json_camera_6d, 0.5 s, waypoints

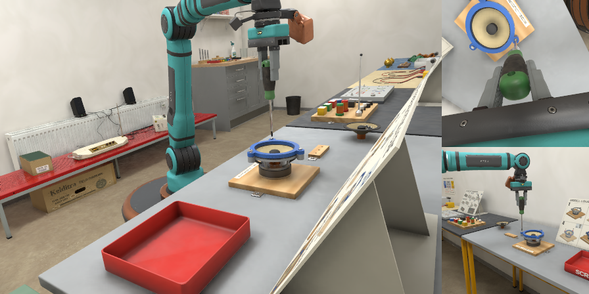R 125 -185 842, 9 95 29, -50 -21 84, 31. Camera 346, -8 -95 -30
{"arm": {"position": [0.125, -0.185, 0.842], "rotation": [-0.861, 0.219, -0.459, -0.501, -0.213, 0.839], "gripper": 0.031}}

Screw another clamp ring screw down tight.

{"arm": {"position": [0.126, -0.186, 0.841], "rotation": [0.143, 0.283, -0.949, -0.986, 0.121, -0.112], "gripper": 0.022}}
